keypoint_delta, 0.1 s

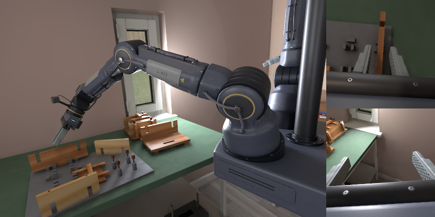R 545 31 956, -75 36 56, 57 -8 82, 110. L -448 258 656, -54 76 -36, -55 0 83, 31. Base. Camera 376, -2 24 97, 100 8 0

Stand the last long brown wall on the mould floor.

R500500500500500500500500500 L499515500501500501501500501 B500500500
